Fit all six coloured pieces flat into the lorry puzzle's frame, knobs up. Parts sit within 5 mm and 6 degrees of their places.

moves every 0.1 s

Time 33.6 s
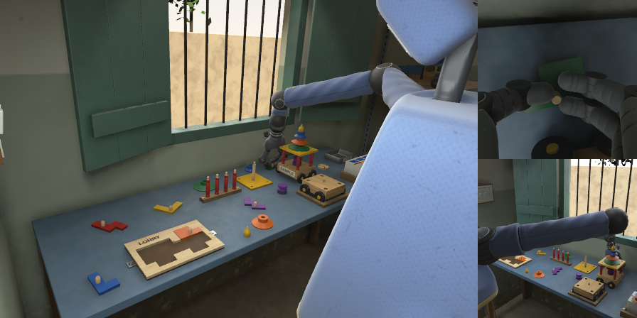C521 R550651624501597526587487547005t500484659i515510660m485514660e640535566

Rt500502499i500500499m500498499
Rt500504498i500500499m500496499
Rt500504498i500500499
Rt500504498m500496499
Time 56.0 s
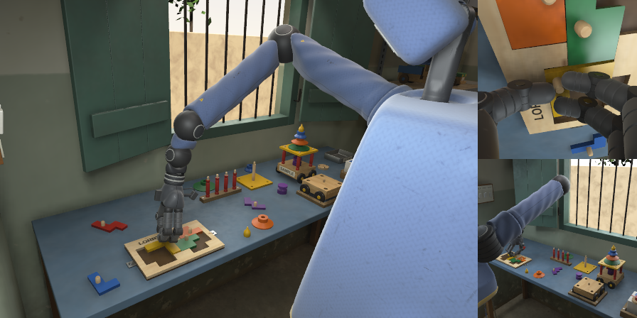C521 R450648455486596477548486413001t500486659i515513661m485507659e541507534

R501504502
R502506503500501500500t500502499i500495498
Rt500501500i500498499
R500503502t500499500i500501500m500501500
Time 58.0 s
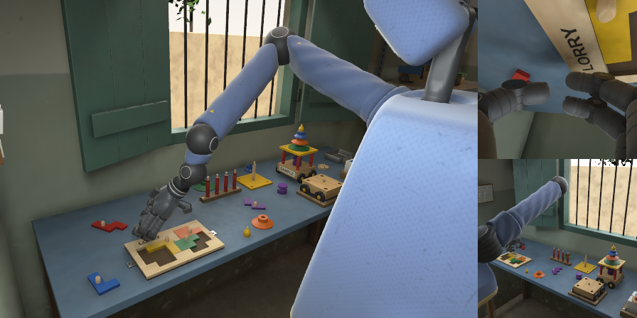C521 R430642460437577509508518402014t500481659i515518660m485517660e537509532

R477502509494513505500e471504479
R475502511490514499500e473501479
R475501511488513495500e475501480
R476502511487513493500e476503481
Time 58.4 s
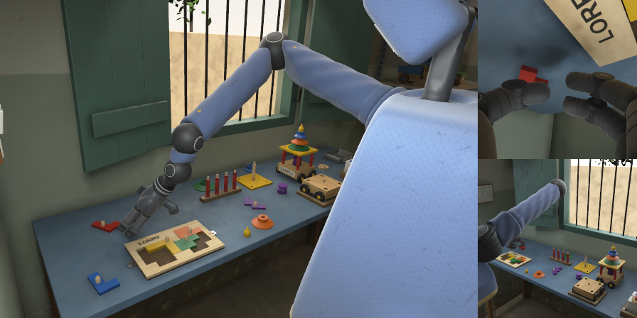C521 R420642463440580510489504401014t500481659i515518660m485517660e534513531

R476500512488513492500
R476500512488513492500
R477502513489513493500
R477502513490513493500
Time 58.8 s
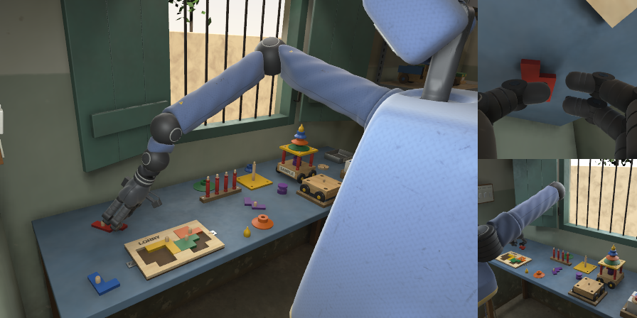C521 R410642468451587507470490405014t500481659i515518660m485517660e531517530

R478502513490513492500e470504474
R477501513490514493500
R477502514492514494500
R477502515494513496500
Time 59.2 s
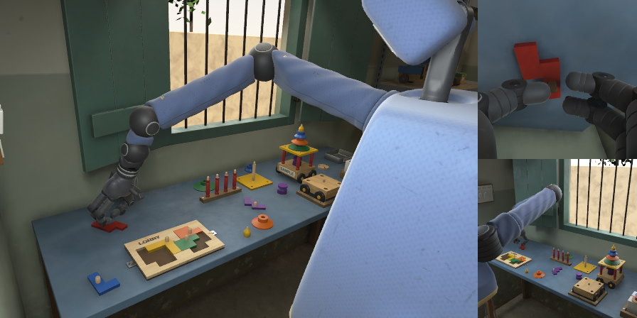C521 R401643472462592504451483415014t500481659i515518660m485517660e525522526

R477502514496509498500
R480503514498506500500
R486505510
R493506506e479499478
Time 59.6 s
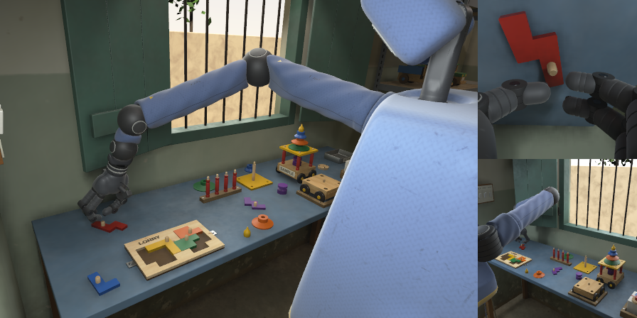C521 R393644476463593504444481419014t500481659i515518660m485517660e521526523

hold
R500503503
hold
R500502502
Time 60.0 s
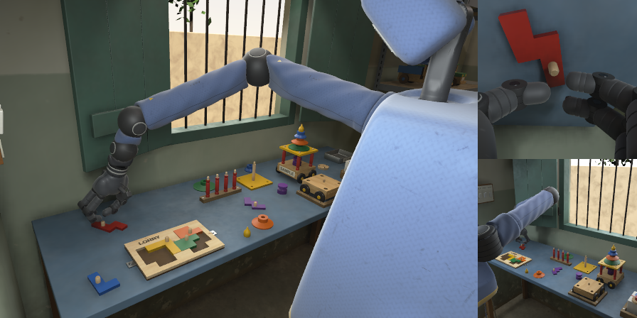C521 R393644477462593504444481419014t500481659i515518660m485517660e521525523

R500503501
R500508501
R501513502
R501516502
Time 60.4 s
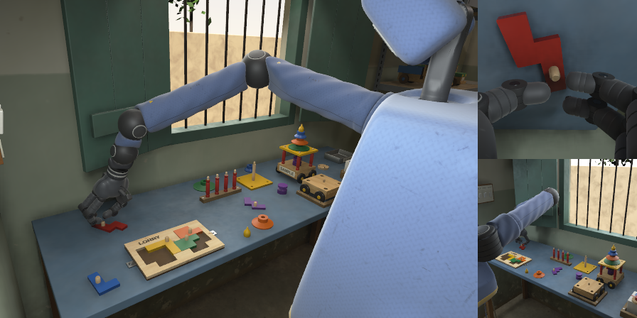C521 R393647477462593504444481419014t500481659i515518660m485517660e520527523

R501516501
R501512501
R500506502
R500503502
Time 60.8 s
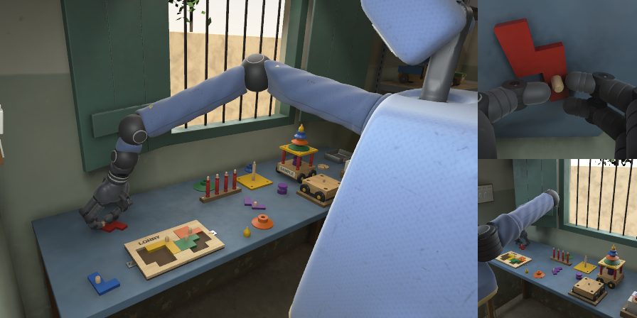C521 R394651477462593504444481419014t500481659i515518660m485517660e520530523

Rt500505499i500495499m500496500
Rm500495500
Rt500505500i500495500m500495500
Rt500499500i500499500m500495500
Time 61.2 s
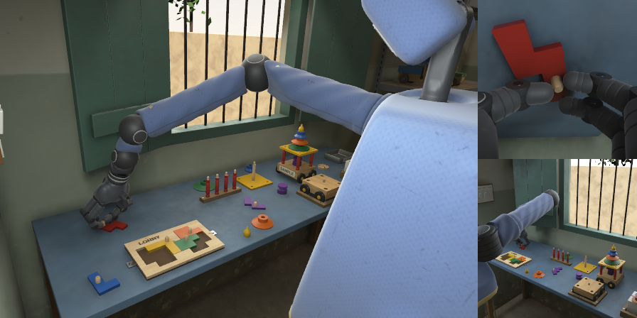C521 R394651477462593504444481419007t500484659i515515661m485512660e520530523

Ri500500499m500495500
Ri500500499m500495500
Rt500502499i500498499m500500499
Rt500504498i500496499m500500499
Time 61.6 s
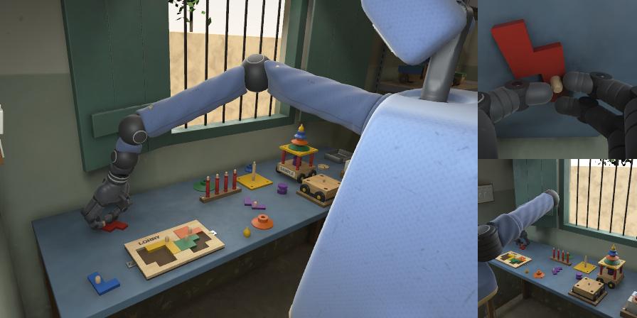C521 R394651477462593504444481419005t500484658i515515660m485508659e520530523

hold
hold
Rt500503499i500497499
hold
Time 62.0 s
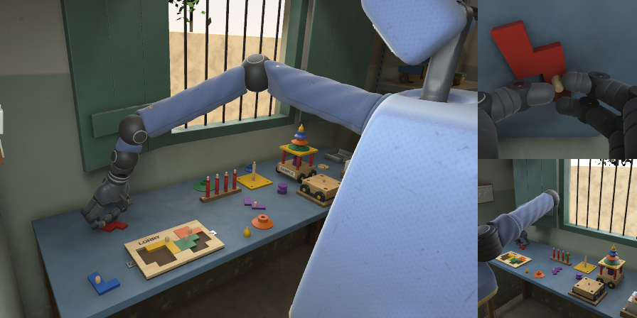C521 R394651477462593504444481419003t500485658i515514660m485509659e520530523

R500497501m500499500
R502492500
R510488493500502500500e488485483
R521488484500505500500t500501500m500501501e489481483
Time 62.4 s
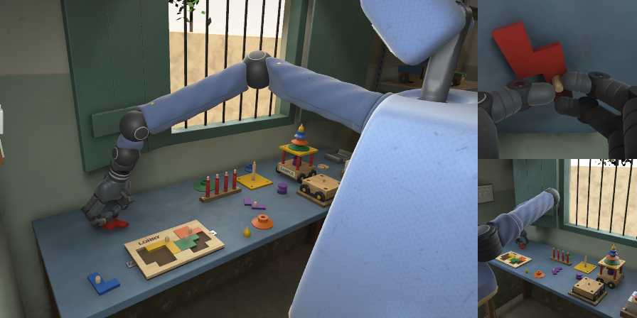C521 R396647474462592505443481420002t500486658i515514660m485508659e521527523

R533490473500511500500e488482482
R540493468499515499500m500501500e484488480
R543496465499517499500t500502499e479490475
R543497465500518499500m500499499e476488471
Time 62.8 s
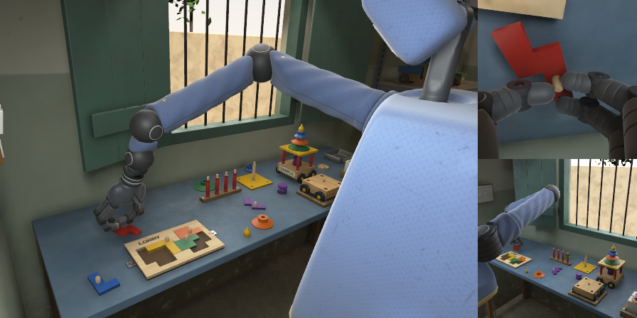C521 R413643462464592513427481434003t500486658i515513660m485509659e522522523

R543498464500518499500e472488466
R543498464500518499500t500503498i500497499e469488462
R541500466500517499500e468489460
R538502468500515499500e467489458
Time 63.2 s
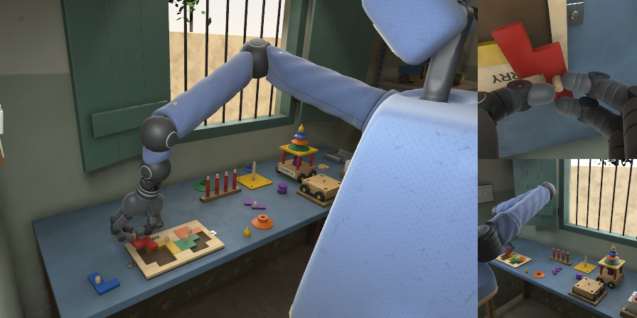C521 R431641447467592521414480454002t500486658i515513660m485508659e518518518

R531506475499511498500i500496499m500499500e469484456
R522510483499506498500e472480456
R512512492e476487463
R504512498
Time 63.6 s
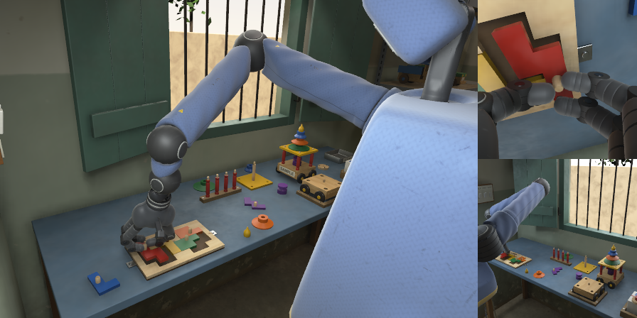C521 R439644441470593524410481460002t500486658i515513660m485507659e514513510

Rt500503499i500497499
R500504502t500502499m500501500
hold
hold
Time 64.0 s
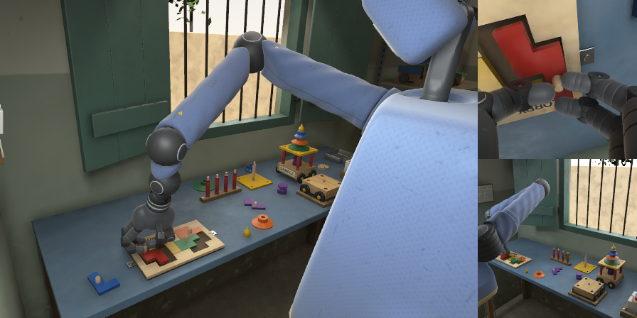C521 R439645441471593523410481460002t500486658i515513660m485508659e513513510

R500502501500501499500
R500502501500503496500
R500503500499505493500
R500504500
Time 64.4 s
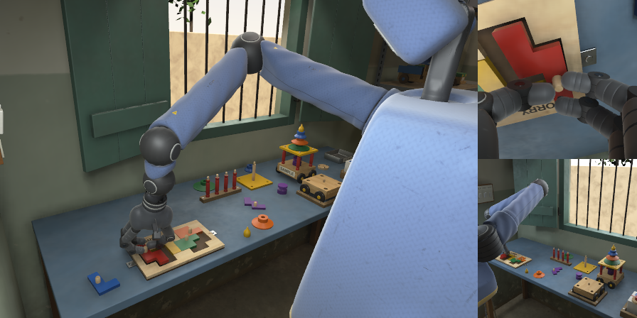C521 R440646440478594524407487465002t500486658i515513660m485508659e512514508

R500505501
R500505502
R500506502
hold
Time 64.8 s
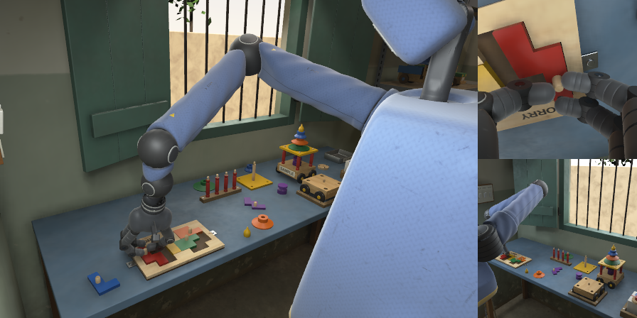C521 R440648440478595524407487465002t500486658i515513660m485508659e511515507

hold
hold
R499503502
R498505502500499500500t500501499i500498499
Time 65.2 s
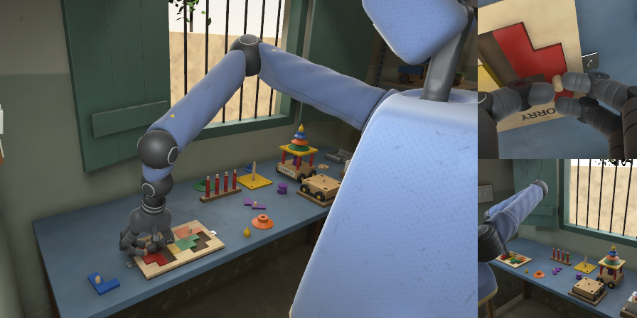C521 R440648440478595524407487465002t500486658i515513660m485508659e511516507

R499505501t500501500i500499500
R500504501t500499500i500501500m500501500
R500502502t500498500i500502500m500503500
R500500502t500496500i500504500m500504500
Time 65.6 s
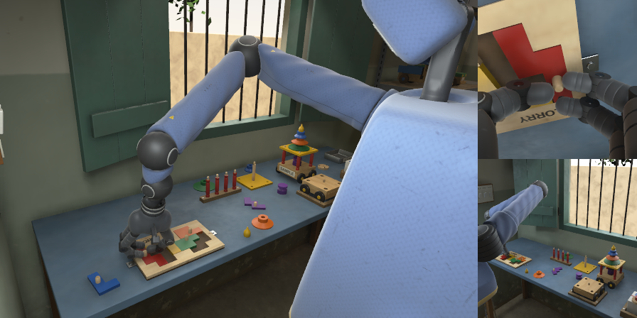C521 R439649440478595524407487464005t500484659i515515661m485510659e511516507

R500494502t500496500i500504500m500505500
R500488502499501500500m500506501
R495484499498502501500t500499500i500501500
R489485495496502504500m500503501e489493481
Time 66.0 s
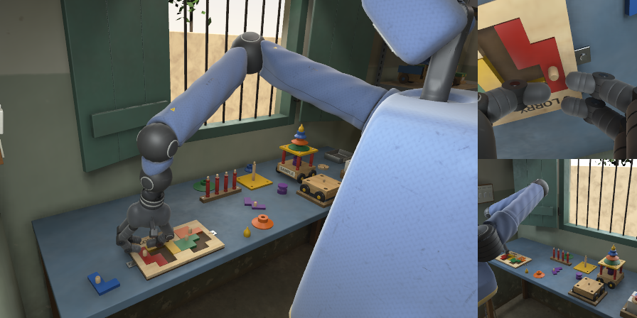C521 R438643439477595523407485466013t500481659i515518661m485516660e512514508

R485491492494502509500e492498488
R484497491492502514500m500501500e495506496
R485500491491502516500m500501500e495512499
R486501490491501517500e496515502
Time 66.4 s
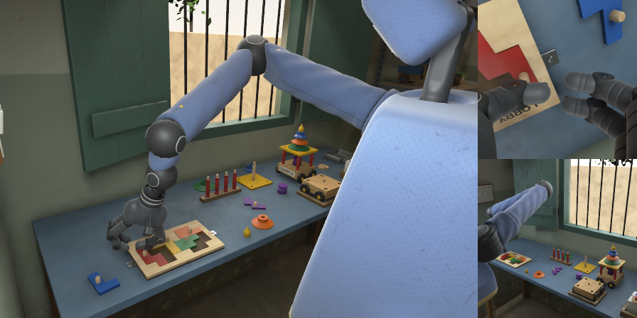C521 R431641434460591513411465472014t500481659i515518661m485517660e516516514

R486502490491501518500e495518502
R487503489490501517500
R487503488489501517500
R487503488489501514500
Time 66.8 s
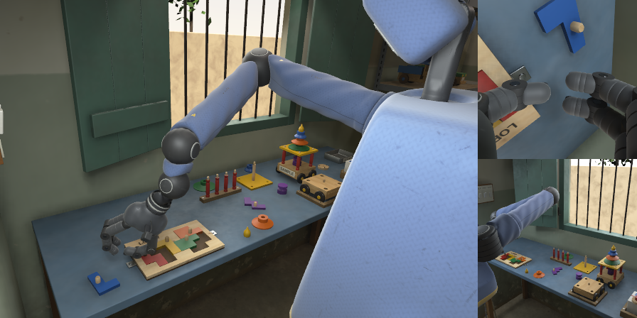C521 R425641428441580502421442480014t500481659i515518661m485517660e521526523

R488503488488501506500e490520495
R489503487488501496500
R490503489490500489500
R491503491491500485500
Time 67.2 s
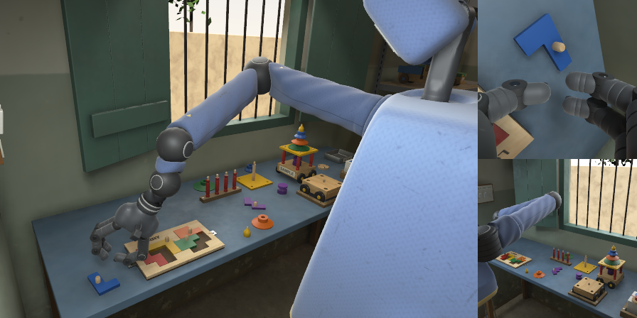C521 R421642422447584491416446490014t500481659i515518661m485517660e522532526

R493502493492500483500
R494502492493500483500e470495467
R495502491493500483500e468495464
R495502492493500483500
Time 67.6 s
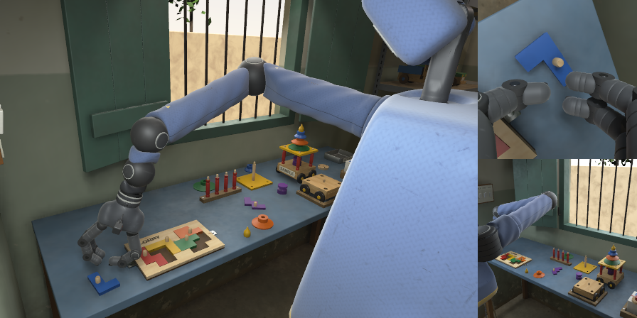C521 R420642418469593483406468494014t500481659i515518661m485517660e517533521

R495502492494500484500
R495503491495500486500
R494503487495501490500
R494504485496501494500
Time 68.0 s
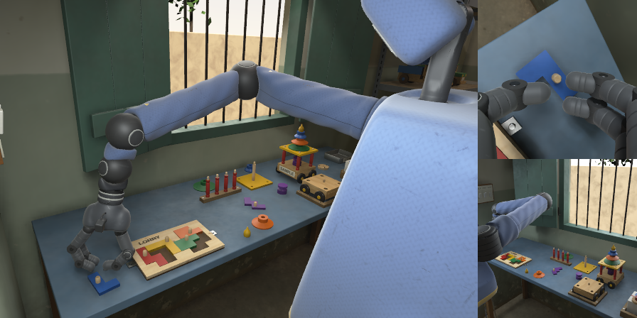C521 R418643413486596476401485497014t500481659i515518661m485517660e511535514

R496506488498501497500
R498507495
R499505500500500500500
hold
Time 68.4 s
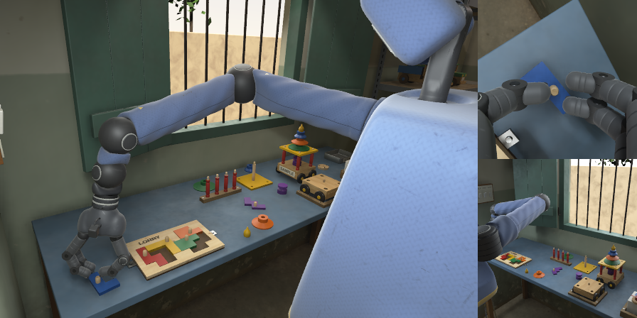C521 R417644410488596476401487497014t500481659i515518661m485517660e508537511

hold
R500504501
R500506500
R500508499
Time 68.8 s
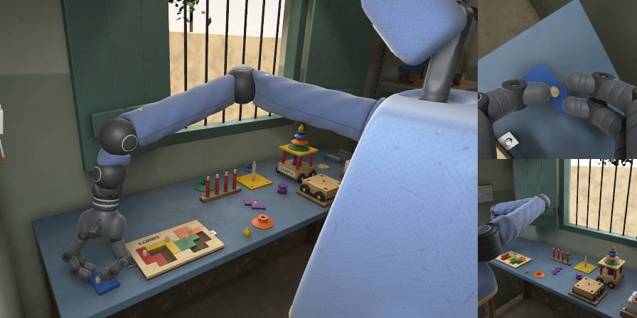C521 R417645410488596476401487497014t500481659i515518661m485517660e508538510

R499509499
R500512500e482503476
R500513502e483502477
R500511502
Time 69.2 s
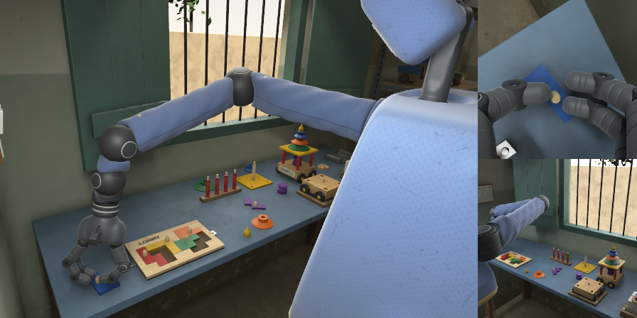C521 R417650409488596476401487497014t500481659i515518661m485517660e507539510

R500507502
hold
hold
Rt500505500i500494500m500495500
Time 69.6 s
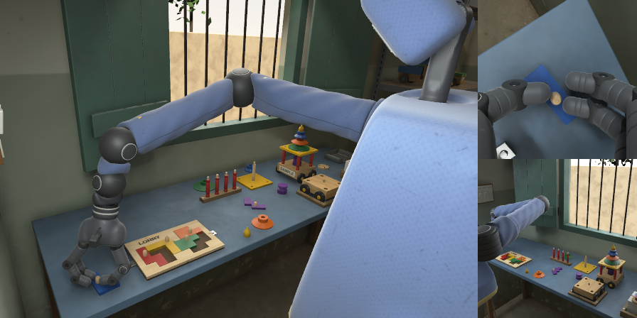C521 R417651409488596476401486497013t500481659i515518661m485517660e507540510

hold
Rt500505500i500494500m500495500
Rt500499500i500494500m500499500
Ri500494500
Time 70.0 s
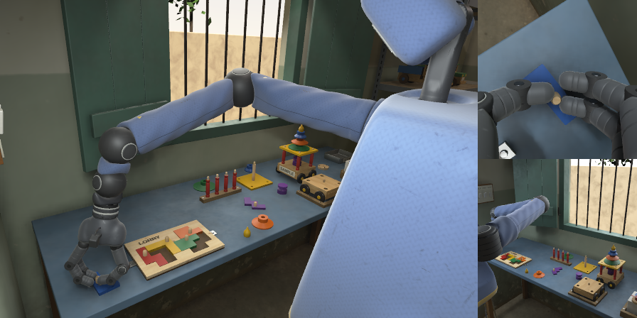C521 R417650409488596476401486497005t500484659i515510661m485513661e507540510

Rt500501499i500499499m500498499
Rt500504498i500500498m500497498
hold
Rt500504498i500499499m500496499
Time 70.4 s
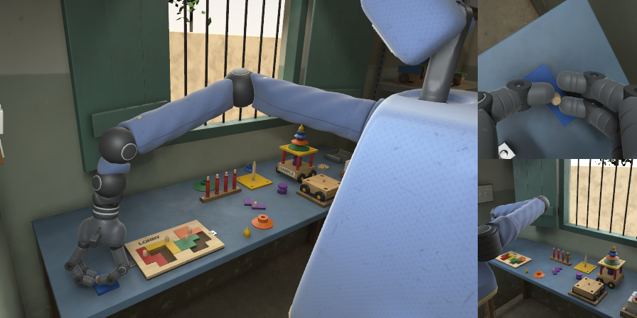C521 R417651409488596476401486497003t500486658i515509659m485513660e507540510

hold
hold
R500497501m500496498
R501492502500499500500
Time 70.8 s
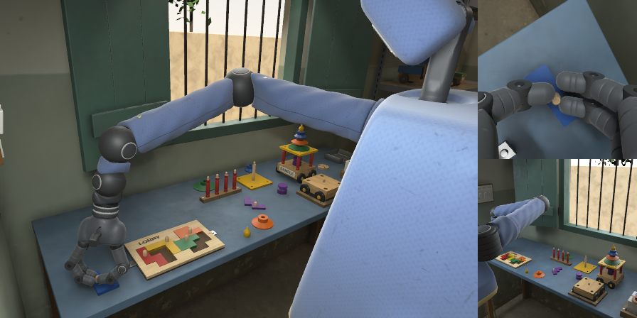C521 R417649409488596476401486497002t500486658i515508659m485513660e507540510

R505489506500495500500
R509490509500490500500
R510492510500485500500
R510495510500482500500
